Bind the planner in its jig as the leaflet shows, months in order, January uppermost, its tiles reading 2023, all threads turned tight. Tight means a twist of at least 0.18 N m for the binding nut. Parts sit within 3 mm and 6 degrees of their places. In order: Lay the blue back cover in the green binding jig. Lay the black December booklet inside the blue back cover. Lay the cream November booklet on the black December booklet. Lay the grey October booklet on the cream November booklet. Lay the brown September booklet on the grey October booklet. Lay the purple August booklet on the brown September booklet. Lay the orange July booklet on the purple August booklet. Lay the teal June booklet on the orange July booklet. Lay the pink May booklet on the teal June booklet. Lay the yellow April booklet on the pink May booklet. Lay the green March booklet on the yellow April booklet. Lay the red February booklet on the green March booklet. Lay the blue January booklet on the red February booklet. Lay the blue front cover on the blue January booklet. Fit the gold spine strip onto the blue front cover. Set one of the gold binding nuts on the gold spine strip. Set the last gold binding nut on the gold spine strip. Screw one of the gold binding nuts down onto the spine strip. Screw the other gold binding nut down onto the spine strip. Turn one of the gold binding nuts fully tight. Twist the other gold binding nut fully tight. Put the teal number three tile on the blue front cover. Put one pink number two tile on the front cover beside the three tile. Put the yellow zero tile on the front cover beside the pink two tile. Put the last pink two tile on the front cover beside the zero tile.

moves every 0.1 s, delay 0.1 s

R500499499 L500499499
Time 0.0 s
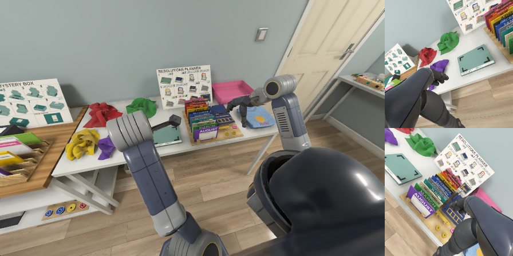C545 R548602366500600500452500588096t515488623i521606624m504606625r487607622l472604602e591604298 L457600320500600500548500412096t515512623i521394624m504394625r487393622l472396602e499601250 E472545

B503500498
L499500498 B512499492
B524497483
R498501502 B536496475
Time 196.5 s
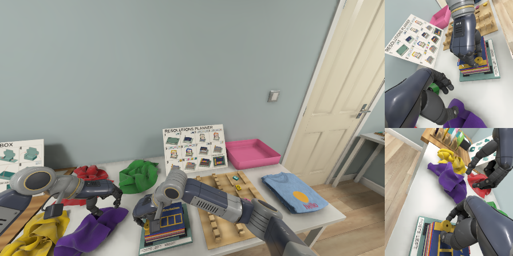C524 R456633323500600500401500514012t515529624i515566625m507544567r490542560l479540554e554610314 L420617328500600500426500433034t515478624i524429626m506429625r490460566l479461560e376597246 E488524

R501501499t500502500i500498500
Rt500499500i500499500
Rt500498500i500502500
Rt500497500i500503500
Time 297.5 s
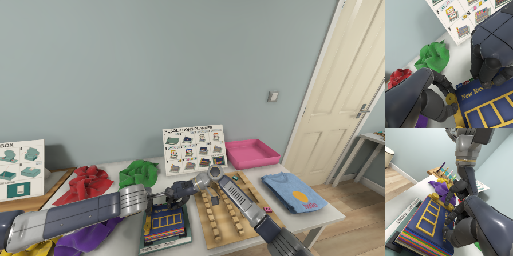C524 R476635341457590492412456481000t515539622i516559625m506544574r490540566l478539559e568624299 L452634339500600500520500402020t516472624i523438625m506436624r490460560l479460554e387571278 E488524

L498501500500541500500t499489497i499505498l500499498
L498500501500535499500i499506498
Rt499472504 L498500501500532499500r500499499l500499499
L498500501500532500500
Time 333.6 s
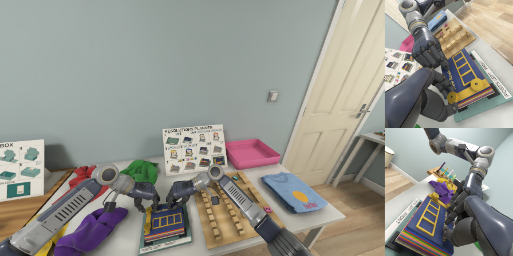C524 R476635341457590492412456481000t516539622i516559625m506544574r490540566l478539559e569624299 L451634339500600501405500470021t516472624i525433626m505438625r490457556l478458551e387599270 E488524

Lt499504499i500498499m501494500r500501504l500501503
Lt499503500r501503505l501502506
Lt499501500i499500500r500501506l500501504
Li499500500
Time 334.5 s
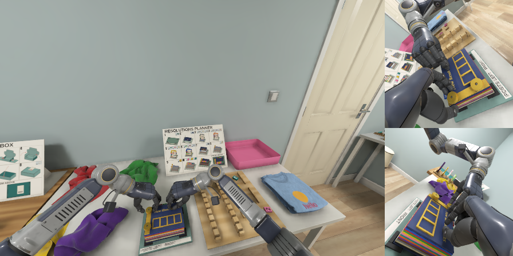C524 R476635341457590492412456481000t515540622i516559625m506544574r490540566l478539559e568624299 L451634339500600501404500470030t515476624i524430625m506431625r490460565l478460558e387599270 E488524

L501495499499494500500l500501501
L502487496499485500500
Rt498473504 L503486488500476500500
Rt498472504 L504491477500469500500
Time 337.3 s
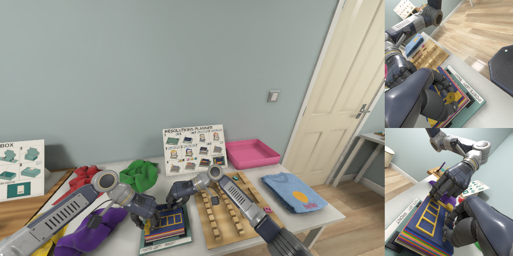C524 R476635341457590492412456482000t516539623i516559625m506544574r490540566l478539559e569624299 L455635323500600500400500505017t518469624i523436625m505438624r490458556l478459551e384596267 E488524

Lt497477491r499499499
L500500500
hold
hold
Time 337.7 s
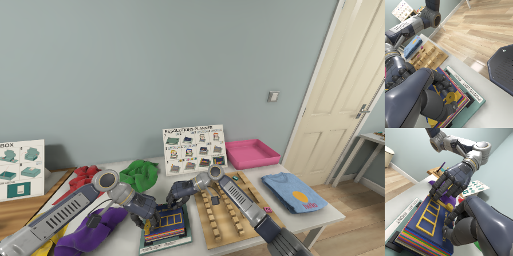C524 R476635341457590492412456481000t516540623i516559625m506544574r490540566l478539559e569624299 L454635323500600500400500505017t516468623i523436625m505437624r489457556l478458551e384596267 E488524

Rt499473504
L500500500
hold
Rt498472504 Lt498478492m501508497
hold
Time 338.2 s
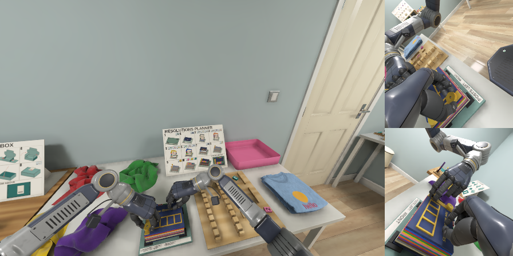C524 R476635341457590492412456481000t516540623i516559625m506544574r490540566l478539559e569624299 L454635323500600500400500505017t516468623i523436625m505437624r489457556l478458551e384596267 E488524

hold
L501500500t499488496i499506498m500505498
Rt498471504 L502500500t501499500i500501500m499501500
Lt501501500i500498500m499499500
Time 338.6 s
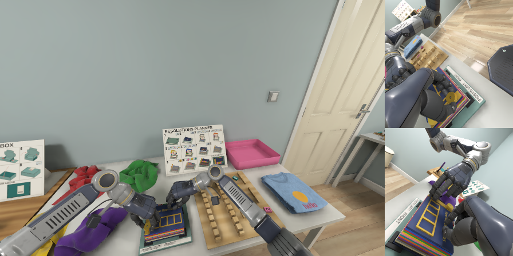C524 R476635341457590492412456481000t516540623i516559625m506544574r490540566l478539559e569624299 L454635323500600500400500505018t514469624i524436625m506437624r489457556l478458551e384596267 E488524

L502500501t501502500i500497500m500497500
Lt500502499i500496500m500496500
Rt498471504 Li500498500m500497500
L500500500i500501500m500499500
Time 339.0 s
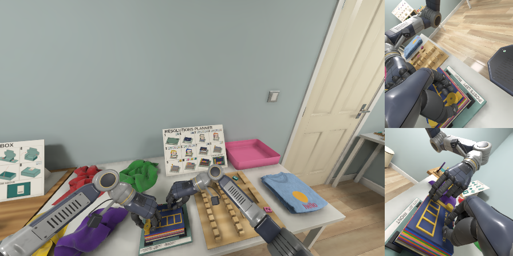C524 R476635341457590492412456481000t515539623i516559625m506544574r490540566l478539559e568624299 L455635323500600500400500505026t515474623i524432625m505433624r489457556l478458551e384596268 E488524

Lt500499500i500501500
hold
Rt498470504
L500500500500489500500t500498500
L499501500500468500500
L499501499500453500500e485503470
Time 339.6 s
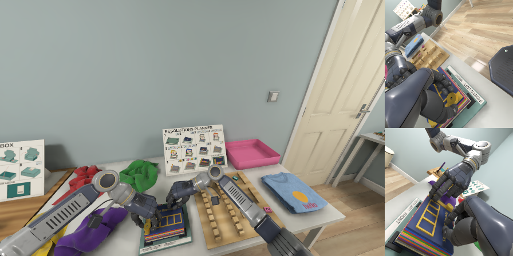C524 R476635341457590492412456481000t516539623i516559625m506544574r490540566l478539559e568624299 L455635323500600500400500498025t515474624i524433625m505433624r489457556l478458551e384597266 E488524

L500500499500450500500e489505474
Rt498470504 L501499499501452500500e503526480
L501500500501451500500e522550488
L500500501500451500500t500502501i500502501m501502501r501502510l501503509e532551498
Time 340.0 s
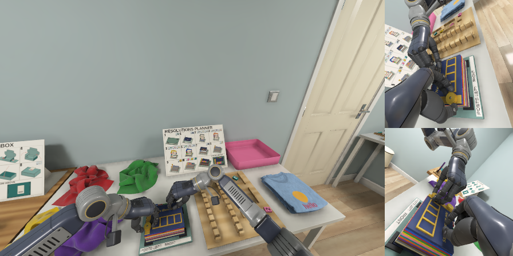C524 R476635341457590492412456481000t515539623i516559625m506544574r490540566l478539559e569624300 L455635323499600500426499433024t515472624i524433625m505433624r489457556l478458551e380602255 E488524

Rt498469503 L499499501500468500500i500508501m501503501
Li500503501m501504501
Lt500501500i500506500m500505500
Li500500499m500505500
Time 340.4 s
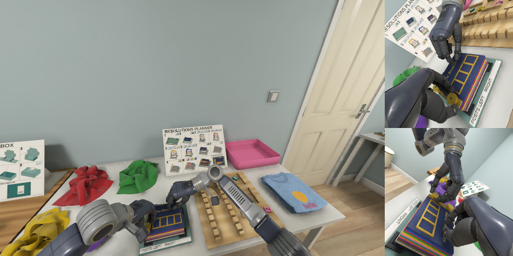C524 R476635341457590492412456481000t515539622i516559625m506544574r490540566l478539559e568624299 L455634323500600500464500407023t515474625i524437626m506436625r490459565l479461559e389616255 E488524

Rt498471504 Lt501492498i499506498m500503498l500500499
Lt501484496i498509497m499506497r500500497l500500497
Rt498472505 L500501499t502477493i498513496m499509495l501500497
Rt499473505 Lt502476492i498514495m499511495
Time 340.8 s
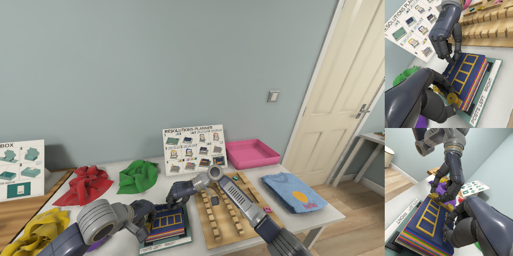C524 R476636341457590492412456481000t515539622i516559625m506544574r490540566l478539559e568624299 L455635323500600500464500407019t515472624i524438626m506438625r491459564l479461558e389616255 E488524

Li498515495r499500497l501499497
L500501500500503500500t503484495i498512496m500507497
L500501500500522500500t503484496r500500497
L500501500499542500500r500499497l500500498
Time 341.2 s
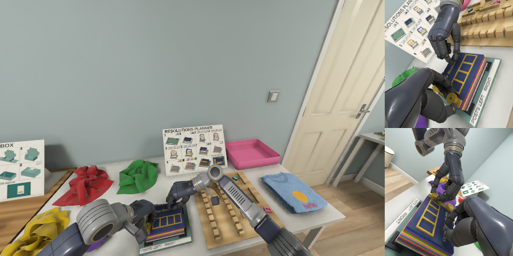C524 R476635341457590492412456481000t515539622i516559625m506544574r490540566l478539559e568624299 L455635323499600500458500409017t514471624i525439625m506438625r490459561l479460555e389616255 E488524

Rt499473504 L500501500499551500500t502482494i497512496m500508497l500500498
L500501500500553499500t501478492i497514495m500510496r500499497l500500498
L500500500500553499500t501477492i497515495l500499498
L501500500500553500500t498477492r500499498
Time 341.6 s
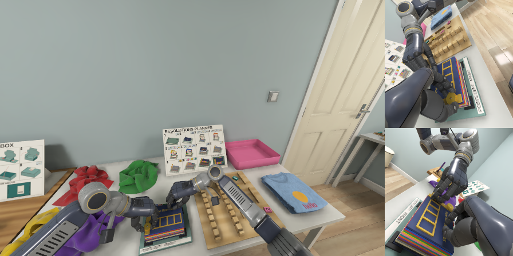C524 R476636341457590492412456481000t516539622i516559625m506544574r490540566l478539559e568624299 L455635323499600500407499463016t519470624i525438626m505440624r490458558l479460553e385609257 E488524

Rt499474505 L501500500500537499500t495478492i497516494
L500499501500514499500
Lt491478492i497513495r499499499l500499499
L499500502
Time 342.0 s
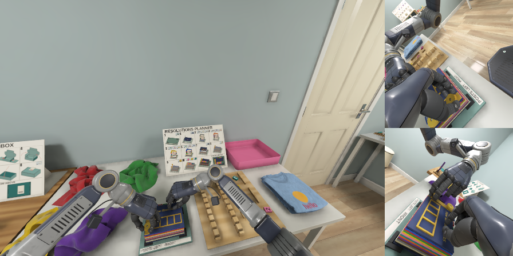C524 R476635341457590492412456481000t515539622i516559625m506544574r490540566l478539559e568624299 L455635323500600499400500505014t522469624i524441625m505439625r490457556l478458551e388605267 E488524

Lt492481494i497510497m500508497
Rt499475505 Lt496492498i499504499m500504499r501500500
Lt500501500i501500500m500499500l500501501
Lt500502500i501499500m500498500
Rt499474504 Lt500503500i500498500m500497500
Rt499473504 Lt499504500i500496500m500496500
Rt499472504 Lt496505500i500492499m501495500r499502504l501500501
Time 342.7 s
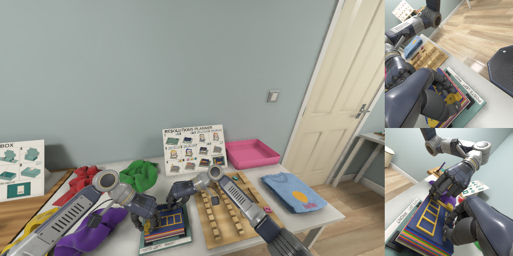C524 R476635341457590492412456481000t516540623i516559625m506544574r490540566l478539559e568624299 L455635323500600500400500505020t524472624i525438626m505437625r491457556l478459551e388605267 E488524

Rt498471504 Lt493504500i499492499m501495500r499501503l501501505
Lt494501500i499495500r500502507
Rt498471504 Lt496500500r500501505l500501503
Rt498471504 Lt498499500r500500504l500500502
